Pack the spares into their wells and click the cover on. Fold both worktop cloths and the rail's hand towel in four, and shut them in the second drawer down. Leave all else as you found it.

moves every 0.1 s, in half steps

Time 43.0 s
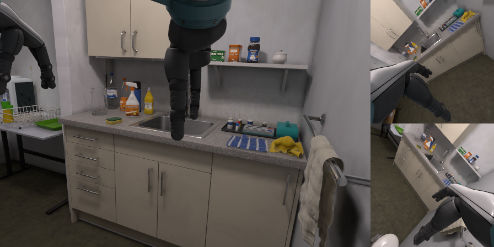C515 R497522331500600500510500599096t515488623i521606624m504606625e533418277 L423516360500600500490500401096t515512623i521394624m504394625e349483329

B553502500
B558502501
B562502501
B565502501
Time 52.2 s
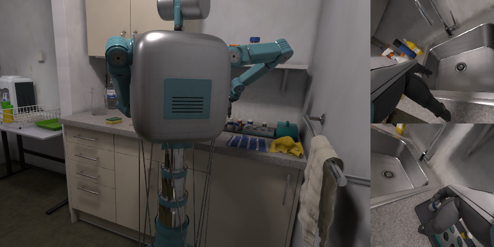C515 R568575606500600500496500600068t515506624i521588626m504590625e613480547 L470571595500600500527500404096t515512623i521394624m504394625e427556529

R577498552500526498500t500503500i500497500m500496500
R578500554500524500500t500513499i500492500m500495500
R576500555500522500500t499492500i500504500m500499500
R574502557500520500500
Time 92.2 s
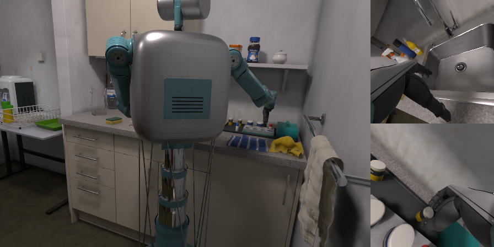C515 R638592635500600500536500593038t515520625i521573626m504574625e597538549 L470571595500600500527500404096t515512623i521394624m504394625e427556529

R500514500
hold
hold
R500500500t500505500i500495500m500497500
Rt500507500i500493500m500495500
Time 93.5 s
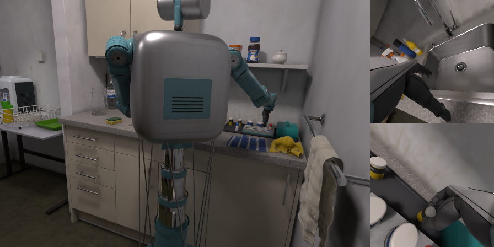C515 R638594635500600500536500593023t515525624i521564626m504562626e597539549 L470571595500600500527500404096t515512623i521394624m504394625e427556529

Rt501510499i500494499m500499499
hold
Ri500494498m500497499
Rt500508498
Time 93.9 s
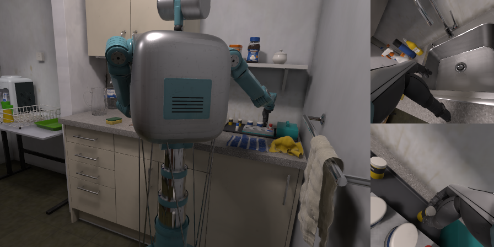C515 R638594635500600500536500593021t515527625i522563626m504563626e597539549 L470571595500600500527500404096t515512623i521394624m504394625e427556529

Ri499493498
R500498500t500509498
R500486500t501509498
R500472500
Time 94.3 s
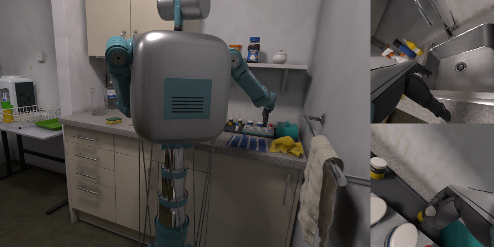C515 R638593635500600500536500593021t515526625i521563626m504563625e597538549 L470571595500600500527500404096t515512623i521394624m504394625e427556529

R502452500t501510498
R500436498
R497426492
R493428479498500502500i500492498
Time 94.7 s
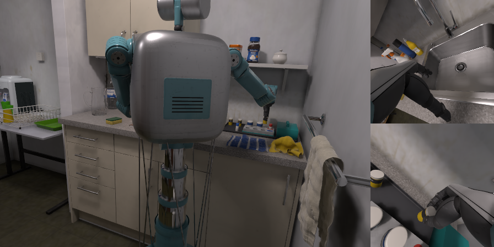C515 R638581635501600500536499593021t515527625i521563626m504563625e600536546 L470571595500600500527500404096t515512623i521394624m504394625e427556529

R480454453
R470482428t501511497
R466498414
R466502412
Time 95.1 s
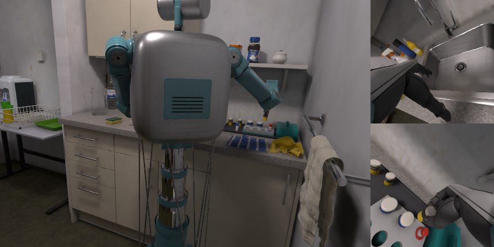C515 R632574621500600500536500593021t515527624i522563626m504563625e602540532 L470571595500600500527500404096t515512623i521394624m504394625e427556529

R466508414
R469516422
R480536451
R493554481
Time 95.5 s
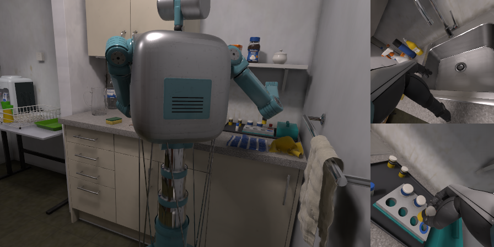C515 R626577607500600500536500593021t515527624i522563626m504563625e598547517 L470571595500600500527500404096t515512623i521394624m504394625e427556529

R500552498
R500536500
R498518498
hold
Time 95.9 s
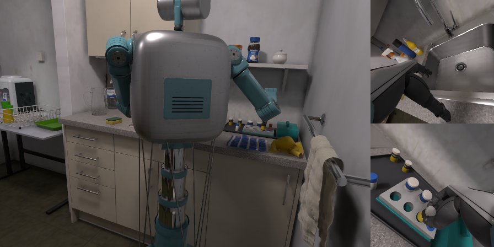C515 R626586606499600500536501593021t515527624i522563626m504563625e596549516 L470571595500600500527500404096t515512623i521394624m504394625e427556529

R500500500
hold
hold
R500504500
R500510502
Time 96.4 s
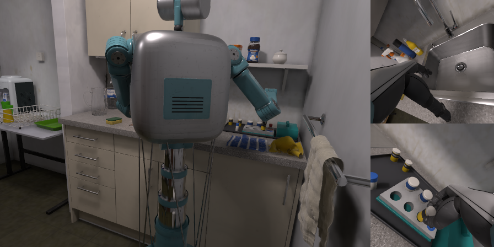C515 R626586606499600500536501593021t515527624i522563626m504563625e596549516 L470571595500600500527500404096t515512623i521394624m504394625e427556529

R500512502500502500500
R500512502
R500512500
R500512500
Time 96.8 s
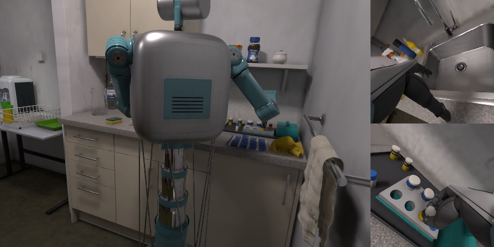C515 R626589606499600500537501593021t515527624i522563626m504563625e595550516 L470571595500600500527500404096t515512623i521394624m504394625e427556529

R500512500
R500510500
R500510500502500498500
R500510500
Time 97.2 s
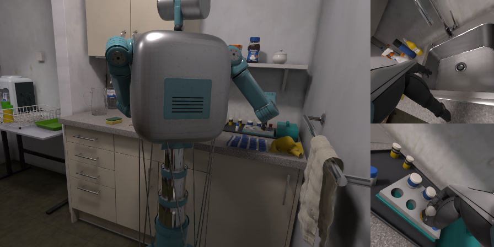C515 R626592606500600500537500593021t515527624i522563626m504563625e594551516 L470571595500600500527500404096t515512623i521394624m504394625e427556529

R500510500
Rt502511498i499492497
R500500500
hold
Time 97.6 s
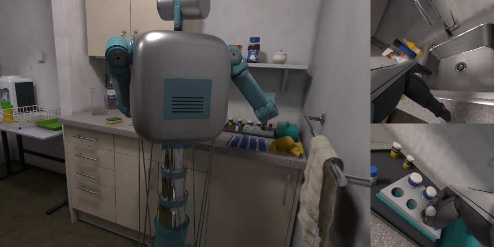C515 R626592606500600500537500593021t515527625i522563625m504563625e594551516 L470571595500600500527500404096t515512623i521394624m504394625e427556529

hold
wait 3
Rt502509498i499493498
Rt501503499i500497499m500499499
Rt500499500i500501500m500501500
